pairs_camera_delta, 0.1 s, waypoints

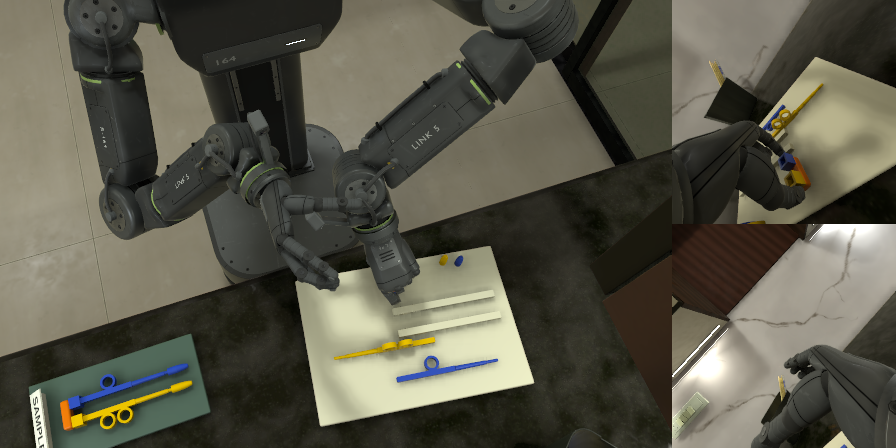R 8 18 685, 95 24 -18, -30 84 -46, 81, tips 13 -10 103, 18 89 104, 3 90 105, -11 90 102, -24 88 86. L 84 92 905, 19 34 92, -32 -86 38, 24, tips 13 -13 104, 13 -63 105, 5 -38 52, -9 -35 47, -18 -35 43. Base. Camera 898, 0 -40 -91

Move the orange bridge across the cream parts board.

R: position x=+0 y=+0 z=+0 rotation rx=-0.1 ry=+0.0 rz=+0.0 index index_x=-2 index_y=+0 index_z=+0 middle middle_x=+0 middle_y=-13 middle_z=+0 ring ring_x=+0 ring_y=-7 ring_z=+1 | L: position x=+0 y=+0 z=+0 grip=-15 thumb thumb_x=+0 thumb_y=-12 thumb_z=-2 index index_x=+1 index_y=+12 index_z=-2 middle middle_x=+0 middle_y=+1 middle_z=+1 ring ring_x=+1 ring_y=+1 ring_z=+1 little little_x=+0 little_y=+0 little_z=+0 | base forward=+0 left=+0 turn_left=+0.0
